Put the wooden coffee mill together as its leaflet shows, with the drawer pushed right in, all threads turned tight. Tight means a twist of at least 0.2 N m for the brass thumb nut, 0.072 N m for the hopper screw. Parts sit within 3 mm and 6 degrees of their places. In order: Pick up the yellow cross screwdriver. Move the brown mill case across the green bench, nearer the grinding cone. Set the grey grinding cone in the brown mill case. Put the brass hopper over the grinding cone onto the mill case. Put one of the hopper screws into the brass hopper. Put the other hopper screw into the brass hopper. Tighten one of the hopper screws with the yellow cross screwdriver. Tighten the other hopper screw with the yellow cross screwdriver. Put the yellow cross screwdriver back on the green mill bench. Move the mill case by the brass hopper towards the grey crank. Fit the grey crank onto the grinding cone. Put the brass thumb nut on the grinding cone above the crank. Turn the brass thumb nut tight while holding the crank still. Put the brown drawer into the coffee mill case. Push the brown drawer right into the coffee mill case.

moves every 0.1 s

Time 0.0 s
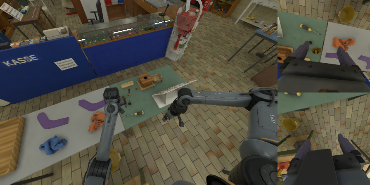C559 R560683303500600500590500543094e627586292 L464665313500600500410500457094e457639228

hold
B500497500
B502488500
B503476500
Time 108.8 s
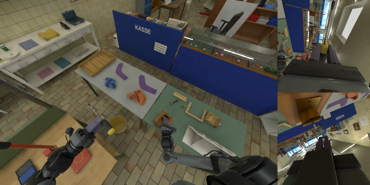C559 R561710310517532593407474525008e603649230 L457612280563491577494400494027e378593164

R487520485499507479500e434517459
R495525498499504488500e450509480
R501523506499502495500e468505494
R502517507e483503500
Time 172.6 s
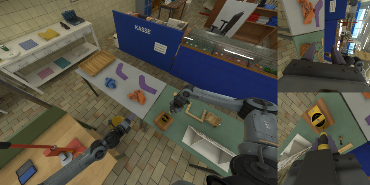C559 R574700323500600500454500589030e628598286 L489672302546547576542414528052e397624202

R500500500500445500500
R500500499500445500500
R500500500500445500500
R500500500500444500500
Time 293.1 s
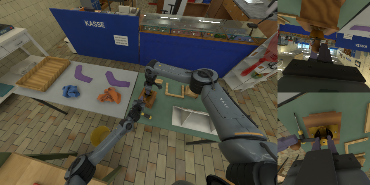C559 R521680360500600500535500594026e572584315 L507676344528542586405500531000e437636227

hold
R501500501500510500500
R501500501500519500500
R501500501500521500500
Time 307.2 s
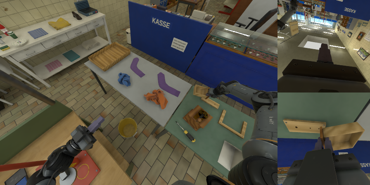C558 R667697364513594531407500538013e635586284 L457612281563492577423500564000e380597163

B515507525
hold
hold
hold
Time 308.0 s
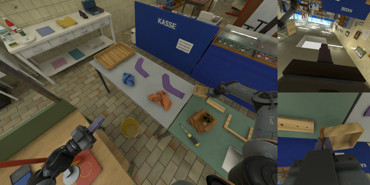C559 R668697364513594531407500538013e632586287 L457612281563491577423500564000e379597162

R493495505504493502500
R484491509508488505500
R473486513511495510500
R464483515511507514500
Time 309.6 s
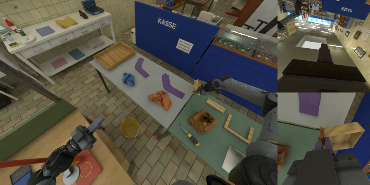C559 R641690369506594534528465590013e636582283 L457612281563491577423500564000e379597162

R492501498496531511500e492500510
R493501498496531511500e492501510
R493501498496531511500
R492502496496532511500
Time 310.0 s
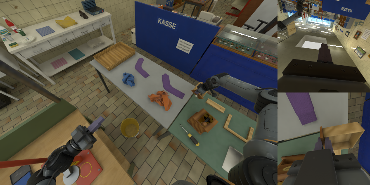C559 R638691368504597525572480567013e632583287 L457612281563491577423500564000e379597162

R491502496496532512500
R491502497495531511500
R491503497495531511500
R490503497495531511500
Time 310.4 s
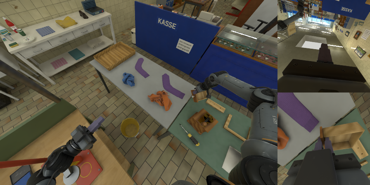C559 R634692367497598517597498525013e629586290 L457612281563491577423500564000e379597162

R490504495494531510500
R488504495494532510500
R487505495494531510500
R486506493493531510500
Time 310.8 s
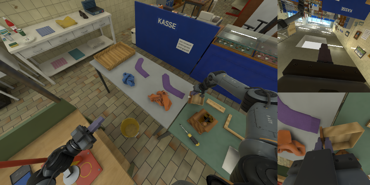C559 R628694364488599511596514476013e626589292 L457612281563491577423500564000e379597162

R483508491491531510500
R480510488489530510500
R477514484487527508500
R475517480484522506500e480513512
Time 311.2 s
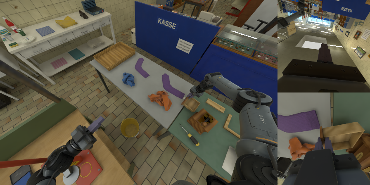C559 R619700358478598500574517435013e622594293 L457612281563491577423500564000e379597162

R478517480483513504500
R483514482484504502500
R487511485487500501500
R490506490491499500500
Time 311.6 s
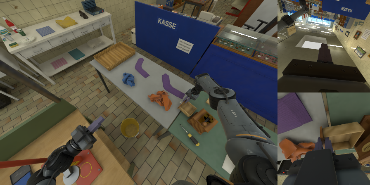C559 R611706350474595481568504427013e602603303 L457612281563491577423500563000e379597162

R495501495494499499500e475510506
R500500498497499499500
hold
R500500500
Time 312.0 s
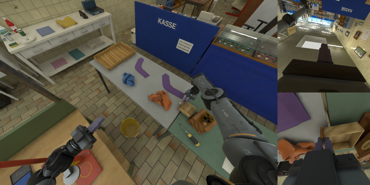C559 R611706349475594477569500427013e596606304 L457612281563491577423500564000e379597162

hold
hold
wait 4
R502502497
R504504494499501500500
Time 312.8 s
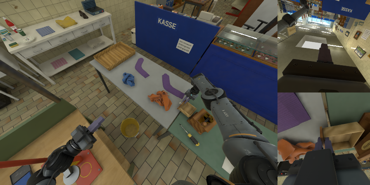C559 R611707349475594477569500428013e596606304 L457612281563491577423500564000e379597162

R506505493
R505505493
R503505496
R501504498
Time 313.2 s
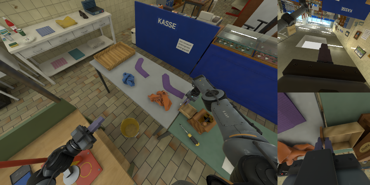C559 R613709347475594476568500427013e597607303 L457612281563491577423500564000e379597162

R501503497
R503501496
R504500495
R504500495
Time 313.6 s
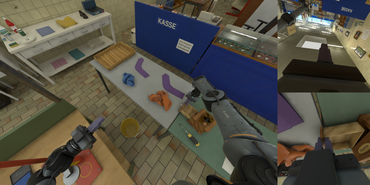C559 R614710345475594476568499427013e598608302 L457612281563491577423500564000e379597162

R501501496
R498501496e505499499
R497500497e508496498
R499500498501501501500e507498498
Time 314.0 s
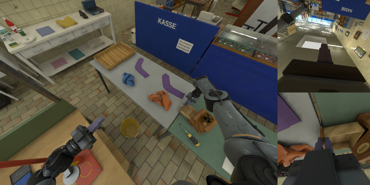C559 R614710343476594476569499427013e599607302 L457612281563491577423500564000e379597162

R502500498500504501500e505500498
R504501498500506501500e504501498
R505500498500506500500
R506501497500506500500
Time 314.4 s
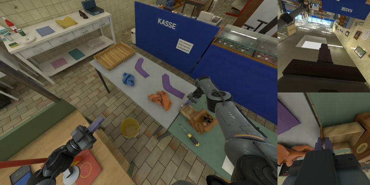C559 R616709343474594478564500423013e601607301 L457612281563491577423500564000e379597162

R507501496499506501500
R508500496499506501500
R507500496500504500500
R506500496500502500500e506500497
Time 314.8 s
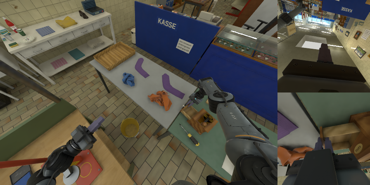C559 R619710342472594480558500419013e603608300 L457612281563491577423500564000e379597162

R505500496e510497496
R506500494e513496495
R507500490e521495490
R508500487e530493485
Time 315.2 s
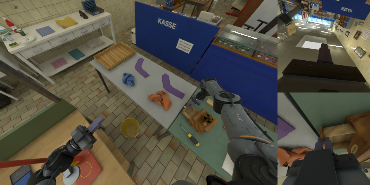C559 R622710339472594480558500419013e610606297 L457612281563491577423500564000e379597162

R511500485e533490481
R511499485e529489482
R508499488
R506499492
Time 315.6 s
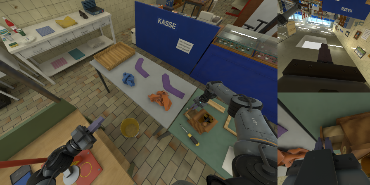C559 R626709333472594480558500418013e622602290 L457612281563492577423500564000e379597162

R503499496
hold
R500500500
hold
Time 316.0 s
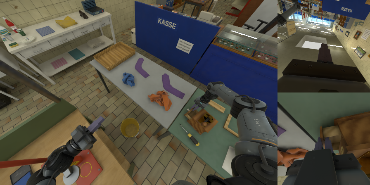C559 R627709332472594480558500418013e623601289 L457612281563491577423500564000e379597162

R500500500500500500514
hold
hold
hold
hold
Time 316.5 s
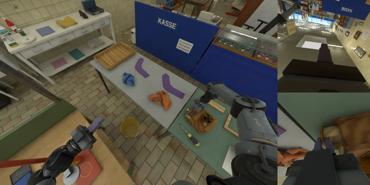C559 R627709332472594480558500418024e623601289 L457612281563491577423500564000e379597162

hold
hold
hold
R501488501
R502478502501499500474
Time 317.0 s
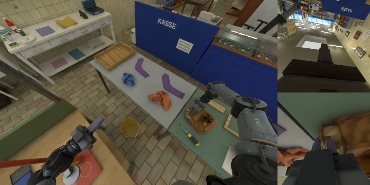C559 R627707332472594480558500418027e625600289 L457612281563492577423500564000e379597162

R501476503503495500500
R495481504504489501500
R487490505507480501500
R481498506509472501500
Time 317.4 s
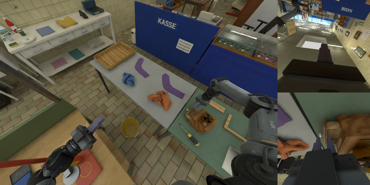C559 R625699334474595482572506430015e631593285 L457612281563491577423500564000e379597162

R481503506509468500500
R483506508508467499500
R485508508506467498500
R487509507505466498500
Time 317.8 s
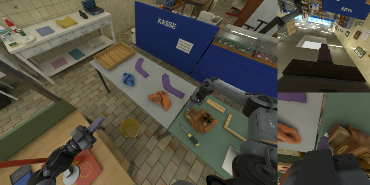C559 R618701337483597483594511469000e629593287 L457612281563491577423500564000e379597162

R489511506503466497500
R492513504502467495500
R494513503500468494500
R497513501499470494500
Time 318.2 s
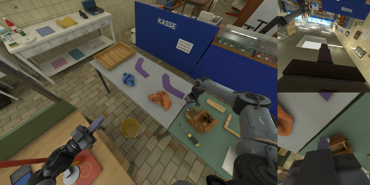C559 R613707339500598481596505526000e622597292 L457612281563491577423500563000e379597162

R498511500498475495500e486503509
R500509498498481496500
R501506499498486496500
R501505498498491497500
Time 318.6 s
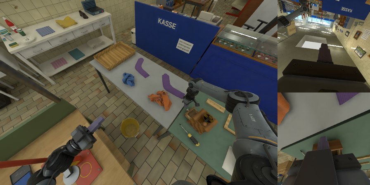C559 R613711339512597480584500555000e617599296 L457612281563491577423500564000e379597162

hold
R500500500500499500500
hold
hold
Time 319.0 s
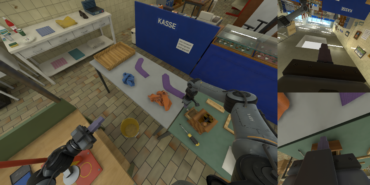C559 R613712338514597480581500558000e616599296 L457612281563491577423500564000e379597162

R503506495
R507510489
R510505486
R510498486
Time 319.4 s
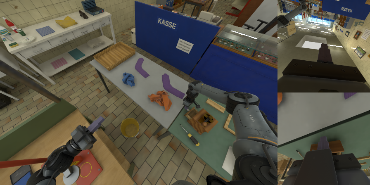C559 R616714335514597480581500558000e619599294 L457612281563492577423500564000e379597162

R511496486
R511496484
R510497484
R510499486
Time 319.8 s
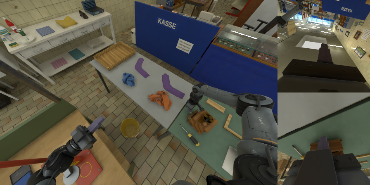C559 R620712328514597480581500558000e626596289 L457612281563491577423500564000e379597162

R507500490
R505500493
R503500495
R503500496
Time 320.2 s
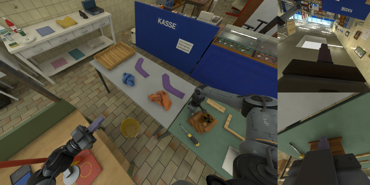C559 R623712325514597481581500558000e629594287 L457612281563491577423500564000e379597162

R503500496
hold
hold
hold
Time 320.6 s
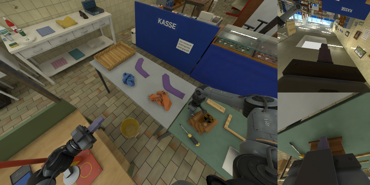C559 R623712324513597481581500558000e629594287 L457612281563491577423500564000e379597162

R503501497500500499500
R502500498
R499497503
R496495508499500499530
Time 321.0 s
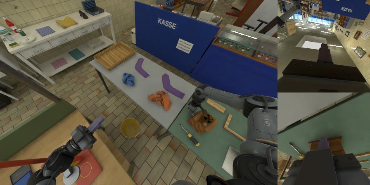C559 R623712325514597481582499558000e629594287 L457612281563491577423500564000e379597162

R492493513
R491489515501500499500
R490481517506500497500
R488475519509500495500
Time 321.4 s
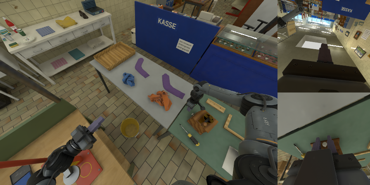C559 R619706331516597485581495558030e628593289 L457612281563491577423500564000e379597162

R489474519509500495500
R490477517508500495500
R493483512506500496500
R496490507504500498500
